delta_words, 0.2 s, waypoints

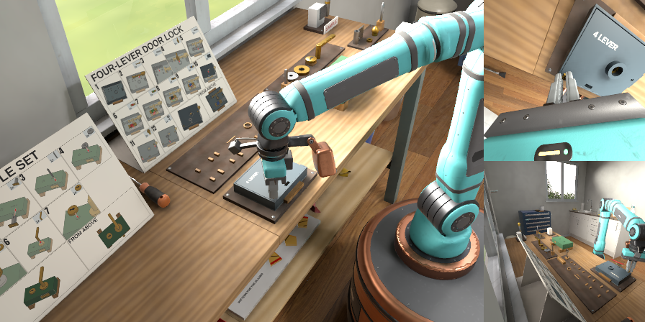R 32 820 832, 0 100 0, -8 0 100, 8. Camera 1737, -3 65 76, 100 5 0

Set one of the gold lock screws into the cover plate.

R right 1 down 9 close 7
